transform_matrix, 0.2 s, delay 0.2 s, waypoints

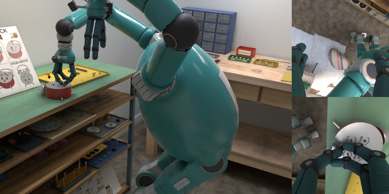R 482 -33 73, 1 0 -100, 97 -23 1, 0, tips 0 -4 142, 12 12 144, -12 -11 126. L 247 363 328, 0 0 -100, 0 -100 0, 126, tips 0 75 145, 12 -74 147, -12 -74 147. Base. Camera 15 1334 559, 8 -93 -36, -99 -11 6
right matrix: 0.226 0.974 0.012 0.482 0.974 -0.226 0.003 -0.033 0.005 0.011 -1.000 0.073; gripper: 0.000; thumb: 0.000 -0.004 0.142; index: 0.012 0.012 0.144; middle: -0.012 -0.011 0.126
left matrix: 1.000 0.000 0.001 0.247 0.000 -1.000 0.000 0.363 0.001 0.000 -1.000 0.328; gripper: 0.126; thumb: 0.000 0.075 0.145; index: 0.012 -0.074 0.147; middle: -0.012 -0.074 0.147
base: 0.000 0.000 0.000

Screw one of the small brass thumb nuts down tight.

right matrix: 0.895 0.446 0.005 0.481 0.446 -0.895 -0.001 -0.029 0.005 0.003 -1.000 0.071; thumb: 0.000 0.021 0.122; index: 0.012 -0.013 0.130; middle: -0.012 -0.014 0.126
left matrix: 1.000 -0.001 0.000 0.248 -0.001 -1.000 0.000 0.362 0.000 0.000 -1.000 0.328
base: 0.000 0.000 -0.001
